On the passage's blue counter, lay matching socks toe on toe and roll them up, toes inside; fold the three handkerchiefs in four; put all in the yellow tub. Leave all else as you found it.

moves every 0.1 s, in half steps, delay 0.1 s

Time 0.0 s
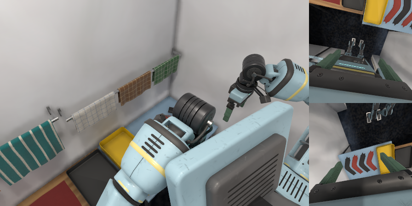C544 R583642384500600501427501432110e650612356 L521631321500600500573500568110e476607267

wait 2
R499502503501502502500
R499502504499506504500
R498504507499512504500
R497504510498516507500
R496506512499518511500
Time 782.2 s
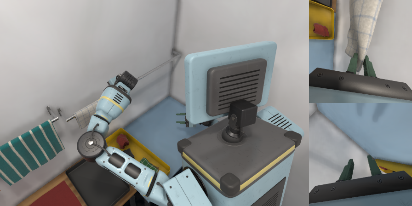C544 R542741465427550546499566425040e636750396 L445671441452575545445434552018e447650347

L513482489e501490496
L516478486e501492496
L509488490500498500495e501492497
L505488496e501494497
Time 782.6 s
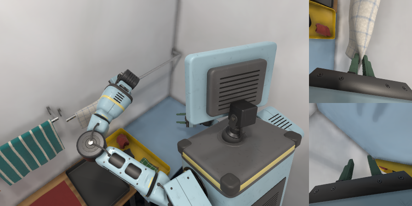C544 R543741464427550546499566425040e636750396 L447668439452576545445435552012e447647346

L505494496500500500497e500500500
L507490496e499498496
L504494494500500500497e502492499
L501496497e503494501
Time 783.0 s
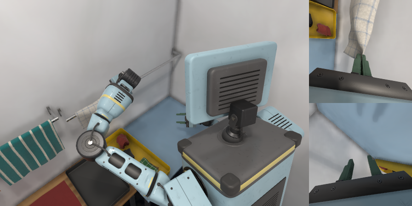C544 R542741464427550546499566425040e636750396 L449666438452575545445434551002e447646345

hold
L500504500499500498504
L500500500
hold
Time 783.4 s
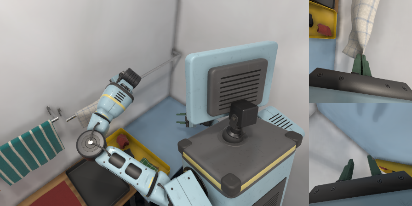C544 R543741464427550546499566425040e636750396 L449665438452576545445435552002e447646345

hold
hold
hold
hold
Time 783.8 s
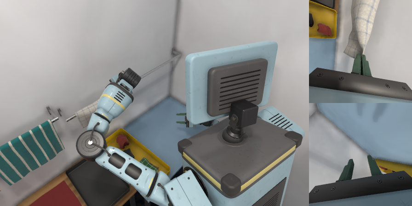C544 R543741464427550546499566425040e636750396 L449665438452576545444435551002e447646345

hold
hold
hold
hold
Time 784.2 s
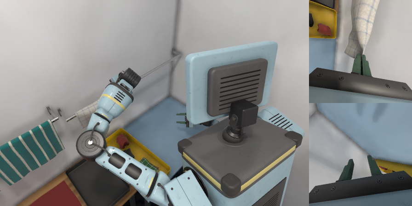C544 R543741464427550546499566425040e636750396 L449665438452576545444435551002e447646345

hold
hold
hold
hold
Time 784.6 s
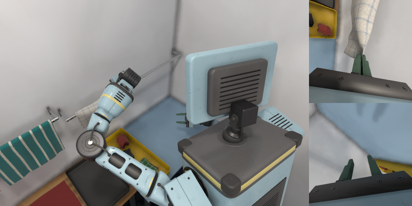C544 R543741464427550546499566425040e636750396 L449665438452576545444435551002e447646345

hold
L500482500501504502500
L500464500501508502500
L502454499503510501500
L504458501502510499500
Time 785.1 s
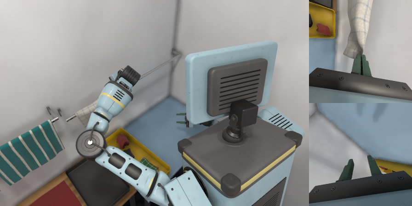C544 R543741464427550546499566425040e636750396 L449660438453575547447434553002e448644345

L504458501500510500500
L504458501501510502500
L504458501501510502500
L504460501501510502500
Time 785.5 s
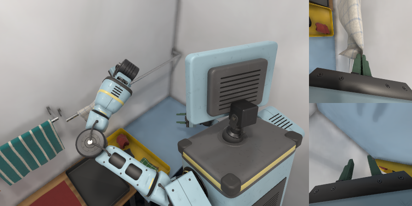C544 R543741464427550546499566425040e636749396 L450651438457574551452433557002e448641344

L507460502503510501500e505482496
Re495504497 L507462502503510501500e507480496
L507462502503510501500
L507466502501510502500
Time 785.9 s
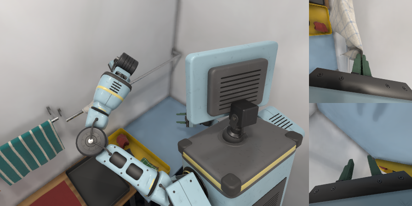C544 R543741464427550546499566425040e636749396 L451643438460573555457432559002e450638344

L509456501503512501500
L511462502502516499500
L514460504504516499500
L516458503504516501500
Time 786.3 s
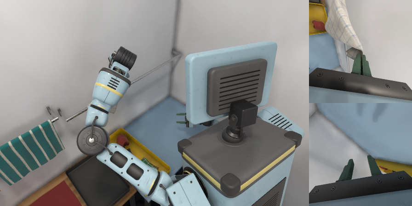C544 R543741464427550546499566425040e635750396 L453635438465573559462431562002e451635344

L520458504503516501500
L522460503502516499500
L525464504502514499500
L527472506504516501500
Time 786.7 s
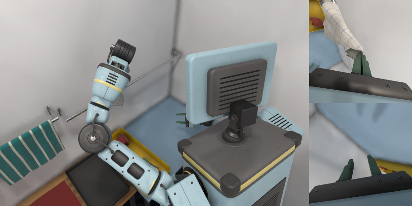C544 R543741464427550546499566425040e635750396 L458625439473571565470430565002e453632345

L527480506504516501500e504492499
L527486504504516499500e501496497
L533494504502516499500
L539504504501518497500
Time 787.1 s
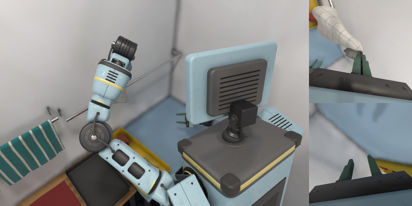C544 R543741464427550546499566425040e635750396 L464621440481569569477428566002e454631345

L543508502501518497500
L547510501501518496500
L553514501501518496500
L558516502503518495500
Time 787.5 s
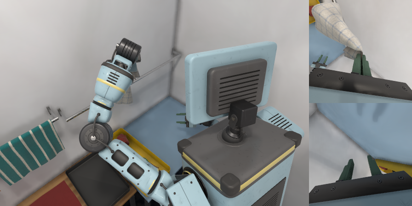C544 R543741464427550546499566425040e635750396 L473623441491569572485428568002e453633346

L560520503503518497500e497508503
L560522503501518497500
L558522503501518496500
L554526509501518496500
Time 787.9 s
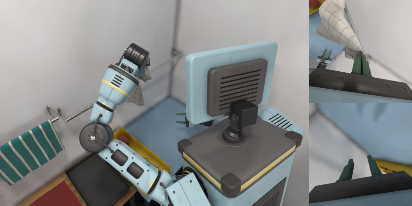C544 R543741464426550546499566425040e635750396 L485626441501568573491427568002e453635348

L549526513501518496500
L546526516501518497500
L541530520501516496500
L534530520499514496500
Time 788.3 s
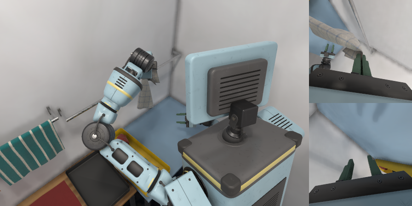C544 R543741464427550546499566425040e635750396 L495632444513567573498427568002e453639351

L522520514
hold
hold
hold
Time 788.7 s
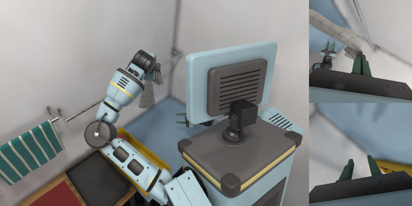C544 R543741464427550546499566425040e635750396 L500636447518567571501427569002e454641355

hold
hold
hold
hold
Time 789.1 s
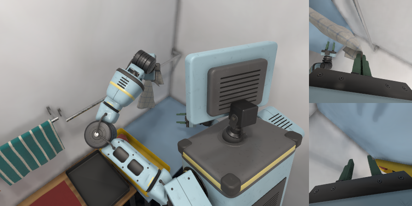C544 R543741464427550546499566425040e635750396 L500636447518568571501427569002e454641354

hold
hold
hold
hold
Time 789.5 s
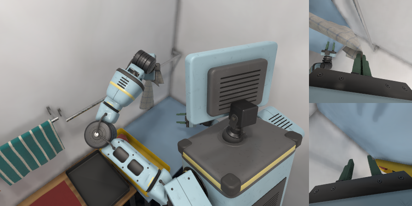C544 R543741464427550546499566425040e635750396 L500636447518568571501427569002e454641354

hold
hold
hold
hold
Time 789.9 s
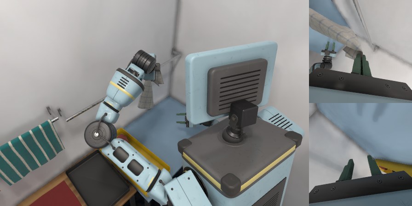C544 R543741464427550546499566425040e635750396 L500636447518567572501427569002e454641354

hold
hold
hold
hold
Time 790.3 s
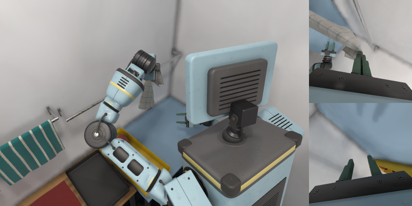C544 R543741464427550546499566425040e635750396 L500636447518567572501427569002e454641354

hold
hold
hold
hold
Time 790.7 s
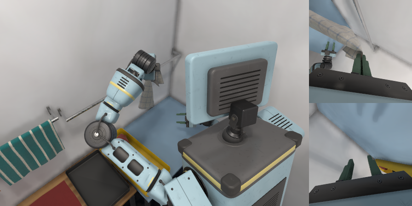C544 R543741464427550546499566425040e635750396 L500636447518568572501427569002e454641354

hold
hold
hold
hold
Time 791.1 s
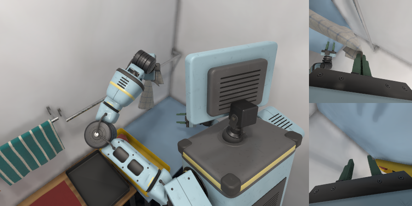C544 R543741464427550546499566425040e635750396 L500636447518568572501427569002e454641354

hold
hold
hold
hold
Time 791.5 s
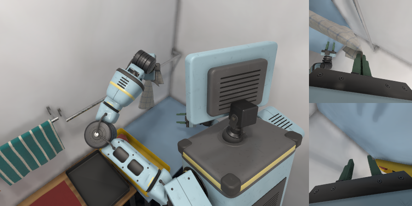C544 R543741464427550546499566425040e635750396 L500636447518568572501427569002e454641354

L503506503500502500500
R499494498497502503500 L516530516499506498500
R499486498494504506500 L529554528497510497500e505522521
R501484497494504506500 L537566534497512497500e506528525
R501482496494502506503 L537566534497512497500e506534525
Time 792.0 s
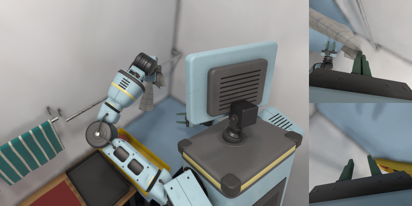C544 R543740464426550546496565424040e635750395 L503642450522568570503428569002e454644357

R499482496492502509500 L534564533498512494500e510534528
R499484496492504509500 L532564531496512495500
R501484496492504507500 L529564528496512495500
R501484496494504506500 L530562526497512497500
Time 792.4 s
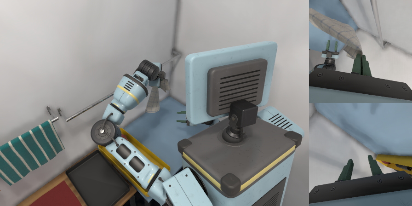C544 R543736463424548545491560421043e633750394 L511656457530569566507429571002e456651363

R501482496494504506500 L527558523499512496500
R501484496492502507503 L524558521497512497500
R499484496492502507500 L517556520496512495500
R499484496494504506500 L517554518496512495500
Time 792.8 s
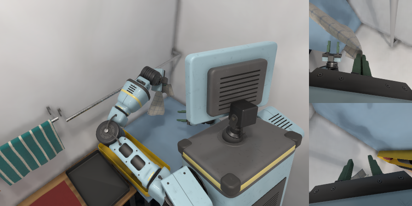C544 R543733462423546544486555418046e631751394 L516669462537569562511431571002e459659367

R501482496494504506500 L513554514497510497500
R501482496492504507500 L512552511497510499500e507524508
R501484497492504507500 L510552511498508501500
R499484496494504506503 L509548514500508500500
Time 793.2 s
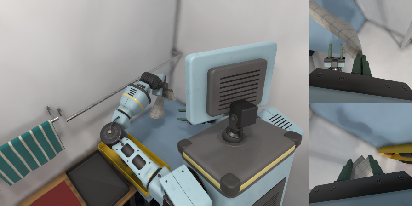C544 R543729461422545544481550415046e629751393 L520681466544570556515432572002e461666370

R499484496494502506500 L508552512497508499500
R501484496492502509500 L506548513497508499500
R501484496492504509500 L506546513497508499500
R501484496492504507500 L504546513498508501500
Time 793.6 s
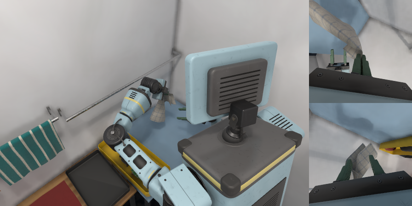C544 R543726461420543543477544413049e627751393 L521692468548570553519433572002e463672372

R499484496494504506500 L502546512498508501500
R499486496494502506500 L502544512497508499500
R501492497e488502496 L500542513497508499500
Re490502497 L499542511498510501500
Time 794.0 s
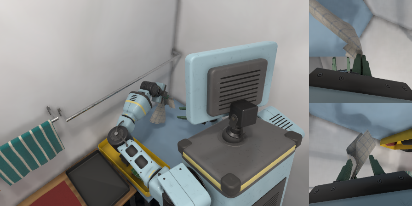C544 R543723460420541543472539412049e625751392 L522701471550571549523434572002e466678375

L497540510498508501500
L494536508497508499500
L497522503
hold
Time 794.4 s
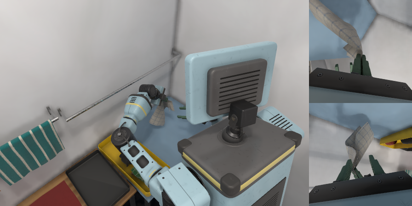C544 R543722459419541543472537412049e624751391 L521710473554572544528436571002e469682377

L500500500
R500500500
hold
hold
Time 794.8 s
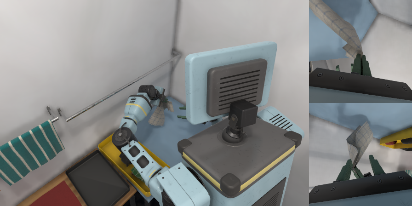C544 R543722459419541543472537412049e624751391 L521711473555572543528436571002e469683377

hold
hold
hold
hold
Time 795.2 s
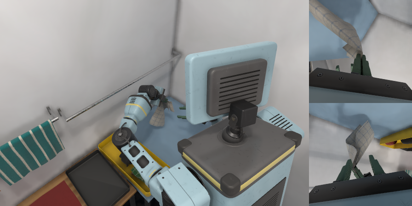C544 R543722460419541543472537412049e624751391 L521711473555572543528436571002e469683377

hold
hold
hold
hold
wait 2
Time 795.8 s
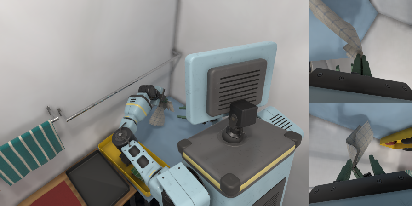C544 R543722460419541543472537412049e624751391 L521711473555572543528436571002e469683377

hold
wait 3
R495500510497506503503
R489500518496512506500
R488502521494516508500
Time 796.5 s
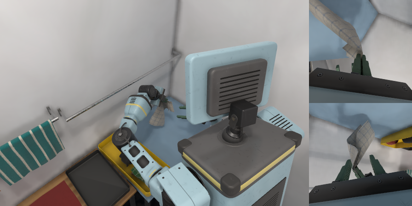C544 R543722460420540544470536412052e623751391 L521711473555572543528436571002e469683377

R487502519494516508500
R488504521494514508500
R486502520496514508500
R486502520496514508503
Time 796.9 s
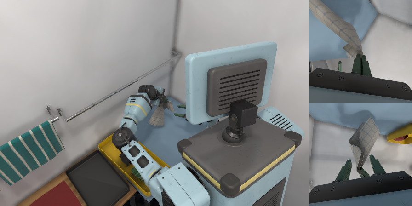C544 R540723465423537551458530415052e617751388 L521711473555572543528436571002e469683377

R485504518494514506500
R485506518
R482506517
R482508517 L500500500
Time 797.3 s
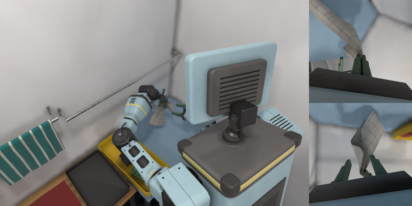C544 R536724469425536556450526417055e612750387 L521711473555572543528436571002e469683377

R482508515
R481510513
R479510513
R479512513
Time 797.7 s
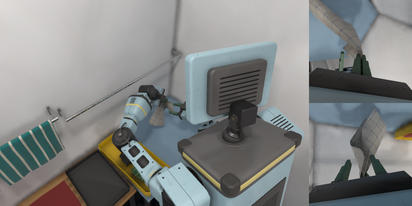C544 R532726472425536556450526417055e610749389 L521711473555572543528436571002e469683377

R481510513
R487506506
hold
hold
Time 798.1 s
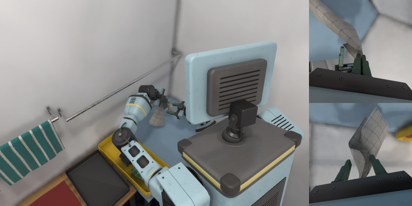C544 R529727475425536556450526417055e608749390 L521711473555572543528436571002e469683377

hold
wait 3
R494490502508498497503
R489480504517494494506
R485476505520492491500
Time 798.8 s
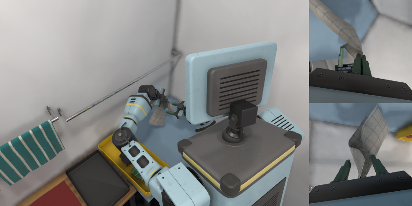C544 R528726475425535556452530418061e608749391 L521711473555572543528436571002e469683377

R487478504520490491503
R489482504520490491500e507496521
R493484504520492491496
R493484504518492492500
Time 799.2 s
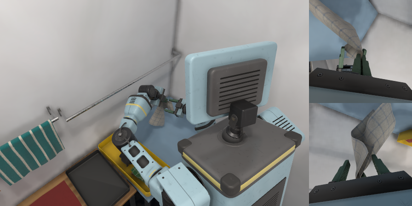C544 R525721476424531557460545420064e609748396 L521711473555572543528436571002e469683377

R496484506517492494496
R498484507517492494500
R497486505516494492496
R497490505515494493500
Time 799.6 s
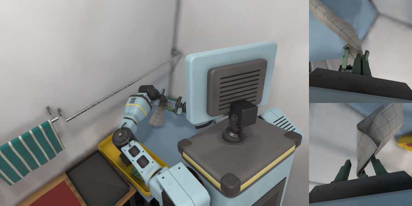C544 R524718477422528556467557425052e612747401 L521711473555572543528436571002e469683377

R499492504515494495496
R501496502509496497500
R500500500504498499497
R500500500
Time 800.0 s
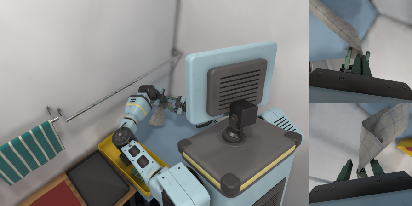C544 R524716477421526556471564429045e614746404 L521711473555572543528436571002e469683377

hold
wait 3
R503502501500500500496
R505502503
R506504506500500500496
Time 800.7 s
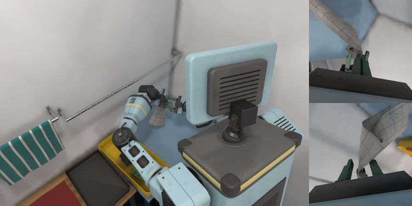C544 R524717478421526556471565429041e615746405 L521711473555572543528436571002e469683377

R506506506
R509508508500500500496
R511510507
R511510507500500500496
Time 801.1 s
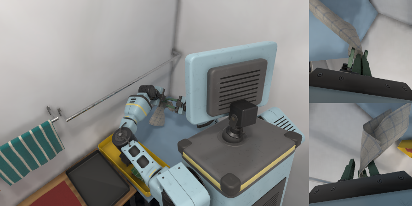C544 R526718479421526556471565429033e617747405 L521711473555572543528436571002e469683377

R509510508
R508508506500500500496
R508508506
R508508506500500500496
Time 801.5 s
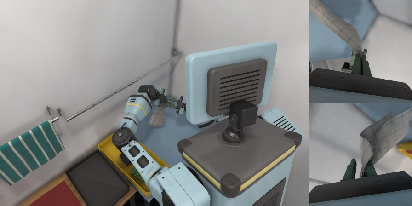C544 R528719480421526556471565429025e619747405 L521711473555572543528436571002e469683377

R508508504
R510508503500500500496
R510506503
R508506504500500500495
